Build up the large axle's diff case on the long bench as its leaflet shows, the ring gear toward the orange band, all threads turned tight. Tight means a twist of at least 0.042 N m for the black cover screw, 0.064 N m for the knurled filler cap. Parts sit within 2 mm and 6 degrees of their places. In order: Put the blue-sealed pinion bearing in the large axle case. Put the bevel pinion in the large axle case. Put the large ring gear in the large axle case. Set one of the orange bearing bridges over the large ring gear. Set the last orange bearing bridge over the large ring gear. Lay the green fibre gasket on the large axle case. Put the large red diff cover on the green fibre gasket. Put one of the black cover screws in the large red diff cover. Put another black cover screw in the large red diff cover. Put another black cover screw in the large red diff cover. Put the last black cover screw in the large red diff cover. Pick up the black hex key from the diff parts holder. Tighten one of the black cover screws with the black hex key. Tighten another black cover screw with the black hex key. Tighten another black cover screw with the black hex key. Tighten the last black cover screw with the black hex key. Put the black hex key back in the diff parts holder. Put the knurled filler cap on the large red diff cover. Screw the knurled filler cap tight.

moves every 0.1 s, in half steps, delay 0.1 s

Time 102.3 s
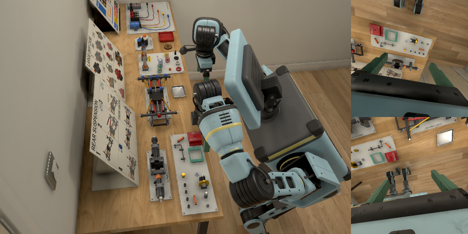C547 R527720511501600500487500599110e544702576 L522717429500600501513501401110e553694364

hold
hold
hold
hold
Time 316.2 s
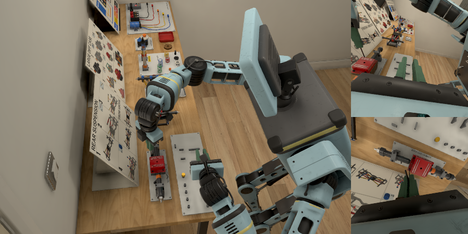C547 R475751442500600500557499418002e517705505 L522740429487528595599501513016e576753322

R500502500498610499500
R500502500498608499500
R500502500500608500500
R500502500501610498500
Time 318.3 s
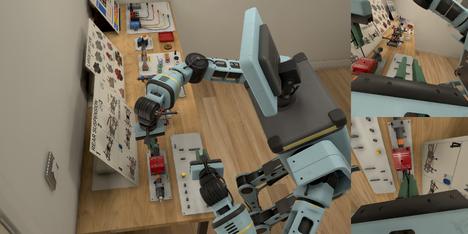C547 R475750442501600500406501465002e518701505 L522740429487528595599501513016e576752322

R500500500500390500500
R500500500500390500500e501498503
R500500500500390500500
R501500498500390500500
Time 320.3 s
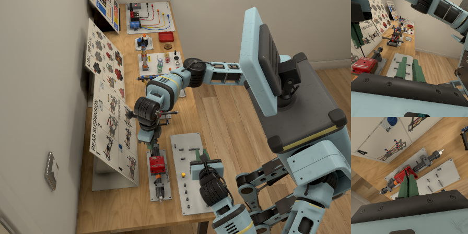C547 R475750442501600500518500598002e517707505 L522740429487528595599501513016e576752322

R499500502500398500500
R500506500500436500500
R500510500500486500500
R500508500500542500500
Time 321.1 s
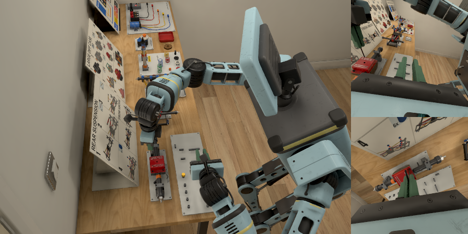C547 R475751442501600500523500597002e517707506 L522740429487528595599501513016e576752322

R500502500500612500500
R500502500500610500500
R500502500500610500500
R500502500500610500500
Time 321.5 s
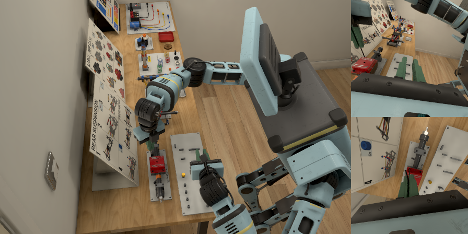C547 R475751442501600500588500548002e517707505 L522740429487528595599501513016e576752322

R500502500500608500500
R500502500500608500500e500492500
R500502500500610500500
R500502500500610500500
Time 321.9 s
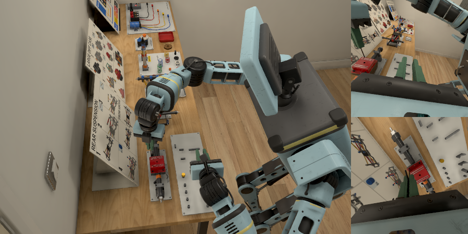C547 R475751442501600499595499468002e517706505 L522740429487528595599501513016e576752322

R500502500500610500500
R500502500500610500500
R500502500500610500500
R500502500500610500500
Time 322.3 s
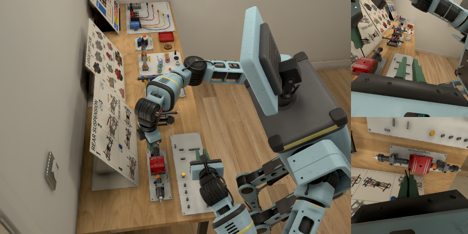C547 R475751442501600500539499408002e517705505 L522740429487528595599501513016e576752322

R500502500500608500500e503490499
R500502500498610499500
R500502500498610499500
R500502500501610498500
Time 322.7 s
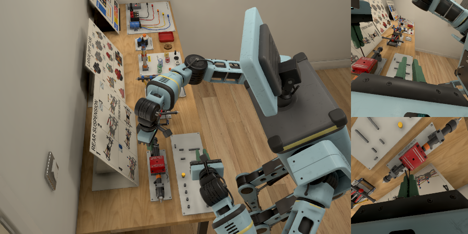C547 R475751442501600499458499409002e518703506 L522740429487528595599501513016e576752322

R500502500501610498500
R500502500500610500500
R502502501500608500500
R500502500500610500500
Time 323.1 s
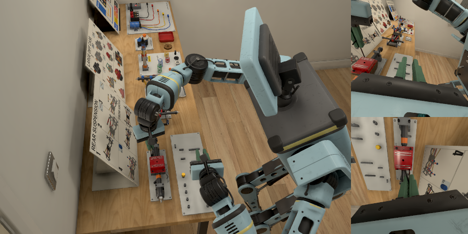C547 R475751442501600500405501469002e518702505 L522740429487528595599501513016e576752322

R500502500500604500500
R500502500500564500500
R500502500500522500500
hold
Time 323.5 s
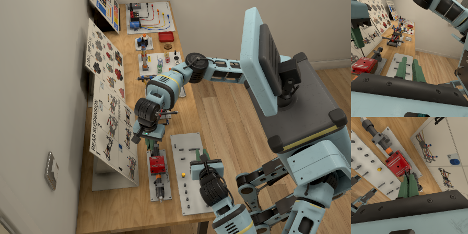C547 R475751442501600500404501528002e518701505 L522740429487528595599501513016e576752322

hold
R500496500
R500492500500492500500
R500492500500454500500
R498496499500412500500
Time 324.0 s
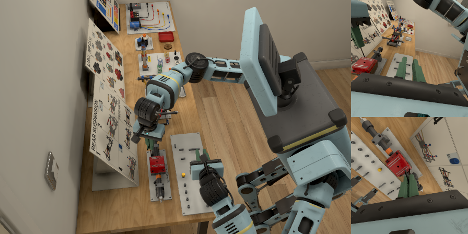C547 R475751442501600500404501527002e518701505 L522740429487528595599501513016e576752322

R498500499500394500500
R500500500500390500500
R500500500500390500500
R500500500500390500500
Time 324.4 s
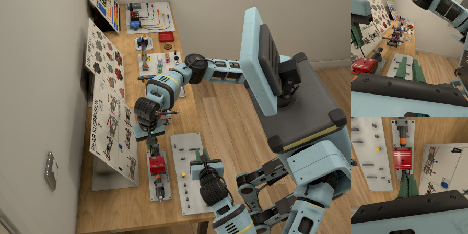C547 R475750442501600499411501455002e518702505 L522740429487528595599501513016e576752322

R500500500500390500500e500500500
R501500498500390500500
R501500498500390500500
R501500498500390500500
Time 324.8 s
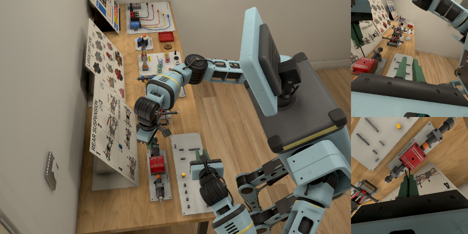C547 R475750442501600500473500404002e518703505 L522740429487528595599501513016e576752322

R500500500500392500500
R500500500500390500500
R500500500500390500500
R500500500500390500500
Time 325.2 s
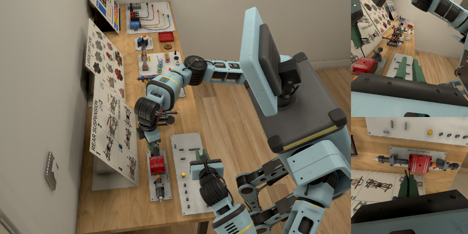C547 R475750442501600500553499415002e517704505 L522740429487528595599501513016e576752322

R500502500500390500500
R500500500500390500500
R500500500500390500500
R502500501500390500500
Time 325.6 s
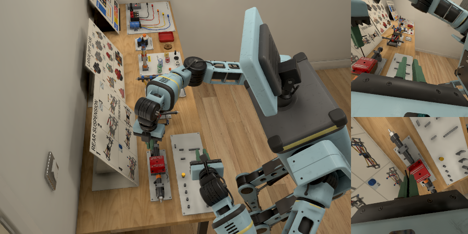C547 R475750442501600499598499482002e517705505 L522740429487528595599501513016e576752322

R502500501501390498500
R500500500501390498500
R500500500500390500500
R500500500500390500500
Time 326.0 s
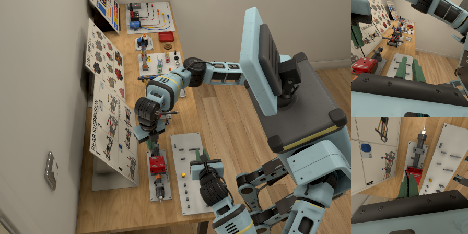C547 R475750442501600500579499561002e517706505 L522740429487528595599501513016e576752322

R499500502500390500500
R500500500500390500500
R500500500500390500500
R500500500500398500500
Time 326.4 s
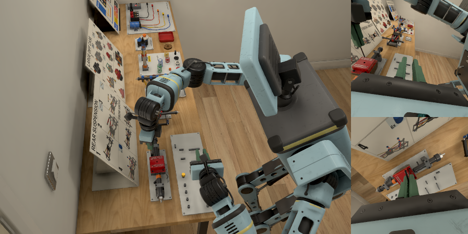C547 R475750442501600499508501600002e517707505 L522740429487528595599501513016e576752322

R500506500500436500500
R500512500500486500500
R500510500500542500500
R500508500500588500500
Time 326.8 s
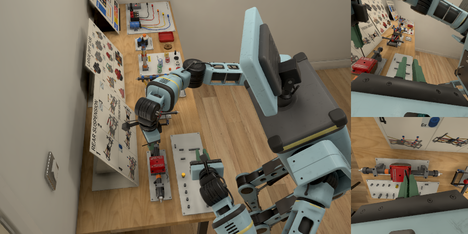C547 R475751442501600499462501592002e517708506 L522740429487528595599501513016e576752322

R500508500501608498500e502492501
R500508500501612498500e501494498
R500508500501612498500e502496501
R500508500500612500500
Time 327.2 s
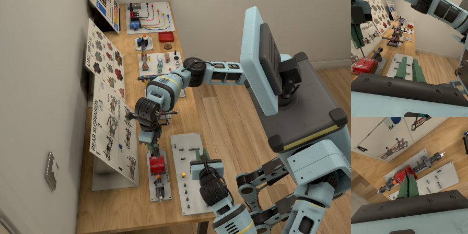C547 R475751442501600499533501594002e517707505 L522740429487528595599501513016e576752322

R500506500500614500500
R500506500501612498500
R500506500501612498500
R502506501501612498500
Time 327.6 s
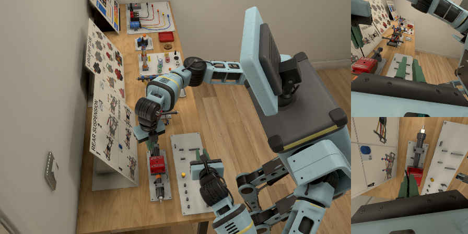C547 R475751442501600499592500539002e517706505 L522740429487528595599501513016e576752322

R502506501500612500500
R500506500500612500500
R500502500500612500500
R500502500500610500500
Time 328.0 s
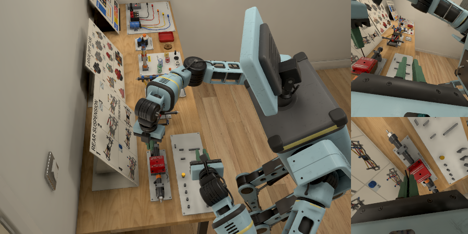C547 R475751442501600499591499458002e517705505 L522740429487528595599501513016e576752322

R500502500500610500500
R500502500500610500500
R500502500500612500500
R500502500500610500500
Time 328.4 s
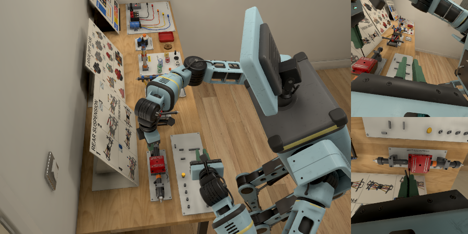C547 R475751442501600500530499405002e517705505 L522740429487528595599501513016e576752322

R500502500498608499500
R500502500498610499500e502488501
R500502500500610500500
R500502500500610500500
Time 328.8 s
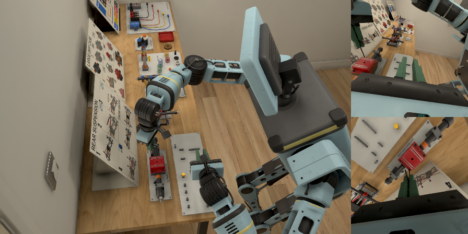C547 R475751442501600499449500414002e518703506 L522740429487528595599501513016e576752322

R500502500500610500500
R500502500498610499500
R500502500500610500500
R500502500500602500500
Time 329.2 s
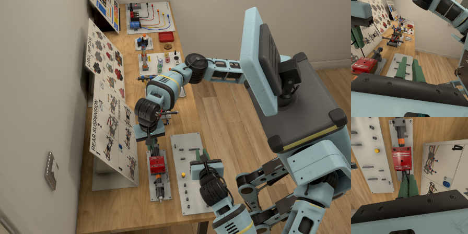C547 R475751442501600500402501480002e518702506 L522740429487528595599501513016e576752322

R500502500500564500500
hold
hold
R500502500500500500500
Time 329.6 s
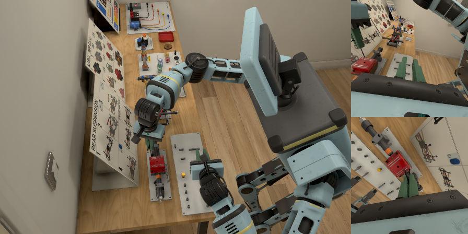C547 R475751442501600500404501528002e518701505 L522740429487528595599501513016e576752322

hold
hold
R499496502
R499492502500492500500
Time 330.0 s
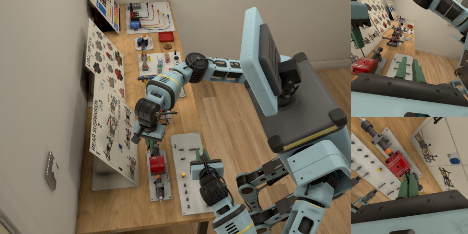C547 R475751442501600500404501529002e518701505 L522740429487528595599501513016e576752322

R500492500500456500500
R498496499500414500500
R498500499500394500500
R500500500500392500500
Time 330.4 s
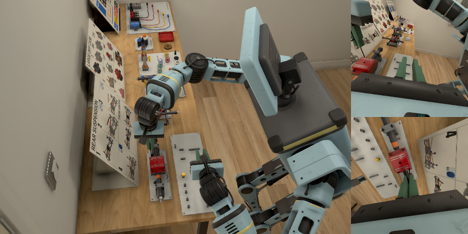C547 R475750442501600499401501486002e518701505 L522740429487528595599501513016e576752322

R500500500500392500500
R500500500500400500500
R500508500500438500500
R501512498500482500500
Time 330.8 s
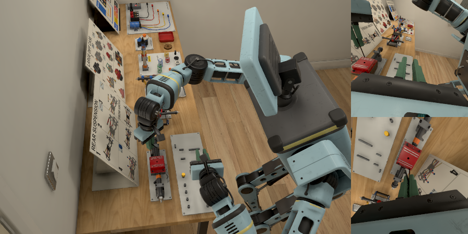C547 R475750442501600499437500422002e518703506 L522740429487528595599501513016e576752322

R500508500500526500500
R500504500500554500500
R500504500500566500500
R500504500500568500500
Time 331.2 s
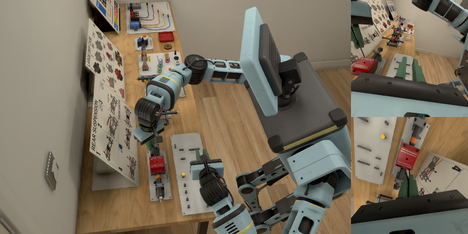C547 R475751442501600499421500438002e518703506 L522740429487528595599501513016e576752322

R500502500500566500500
R500502500500562500500
R500502500500560500500
R500502500500554500500
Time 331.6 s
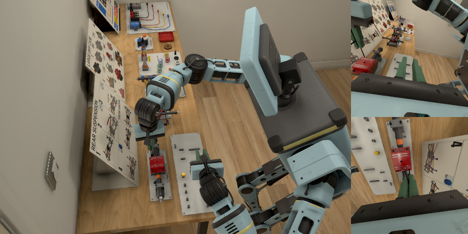C547 R475751442501600500402501481002e518702506 L522740429487528595599501513016e576752322

R500502500500534500500
hold
hold
R500494500500496500500
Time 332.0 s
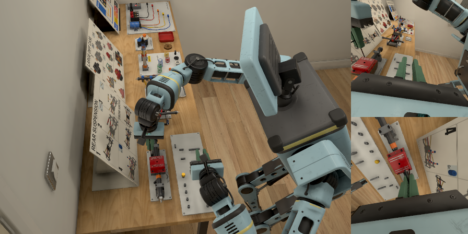C547 R475751442501600500400501502002e518702506 L522740429487528595599501513016e576752322

R500486500500484500500
R500480500500448500500
R500474500500412500500
R500474500500398500500
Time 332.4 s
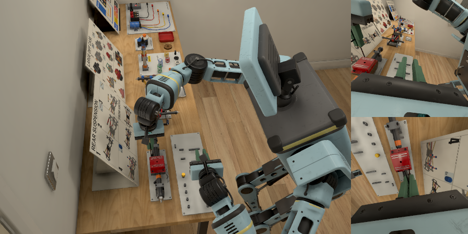C547 R475749442501600499403501474002e518702506 L522740429487528595599501513016e576752322

R501484498500396500500
R503486493500394500500
R509488488500394500500
R513492484500396500500e504492491
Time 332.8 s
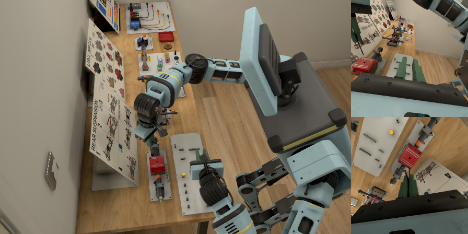C547 R475745441501600499451500413002e518701504 L522740429487528595599501513016e576752322

R515496484500394500500
R513498484500394500500
R513500484500394500500
R514500482500394500500
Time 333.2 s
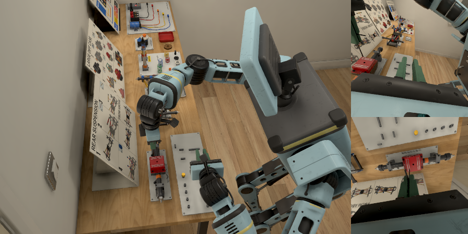C547 R478744438501600499528499404002e519700502 L522740429487528595599501513016e576752322

R516500483500394500500
R515500484500396500500
R513500484500394500500
R513500484500394500500
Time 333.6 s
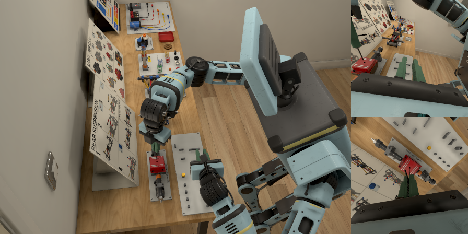C547 R481744434501600500588499453002e519702500 L522740429487528595599501513016e576752322

R515500484500394500500
R515500484500394500500
R513500484500396500500
R513502484500394500500
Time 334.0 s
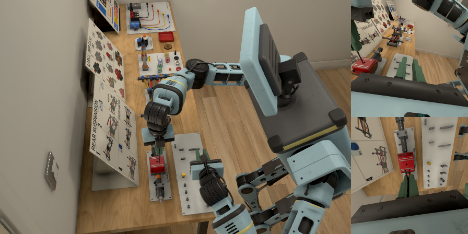C547 R484744430501600500595499531002e519703498 L522740429487528595599501513016e576752322

R514504486500394500500
R513508488500396500500
R512510487500394500500
R506510491500398500500
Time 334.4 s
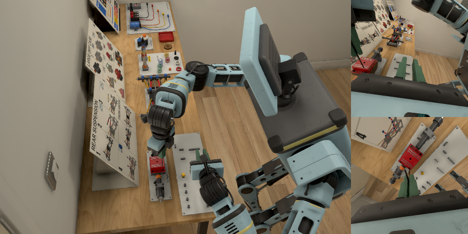C547 R487745428501600499544500590002e519704497 L522740429487528595599501513016e576752322

R501510496500406500500
R500506500500440500500
R499502502500476500500
hold
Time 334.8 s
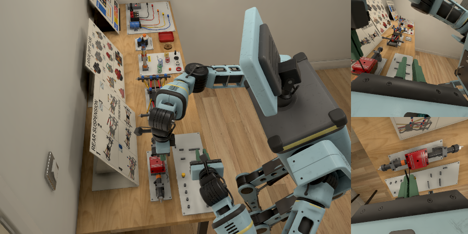C547 R488747427501600499489501599002e519706496 L522740429487528595599501513016e576752322

hold
hold
R500500500500462500500
R500500500500424500500
R500500500502412501500
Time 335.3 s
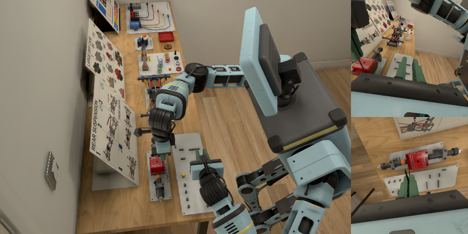C547 R487747427501600499477501597002e519706496 L522740429487528595599501513016e576752322

R499502502502416501500
R499506502500436500500
R499510502500456500500
R500512500500464500500
